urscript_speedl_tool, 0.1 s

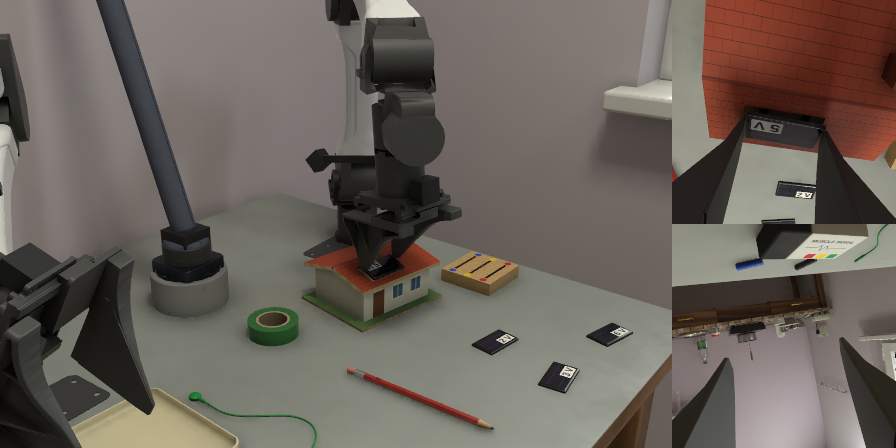R -164 329 433, 84 47 -28, 31 0 95, 75. L 53 371 839, 7 100 -5, 77 -2 64, 52. Camera 448, 0 37 93, 100 1 0

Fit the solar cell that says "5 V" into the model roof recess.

speedl(in_tool([0.000, 0.000, 0.000, 0.00, 0.00, 0.00]), a=5) # right
rq_move(0) # right
speedl(in_tool([0.014, -0.002, -0.006, -0.06, 0.17, 0.00]), a=5) # left
rq_move(90) # left
